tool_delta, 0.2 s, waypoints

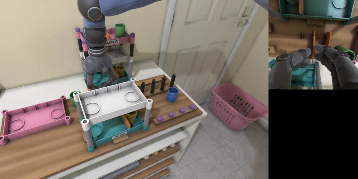R -123 485 557, 0 100 0, -90 0 -44, 11, tips 0 -18 177, 15 16 178, -15 15 178. Base. Camera 577, 4 66 75, 100 -6 0

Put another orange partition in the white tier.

R501500511500500500501t500500500i500500500m500500500 B500500500
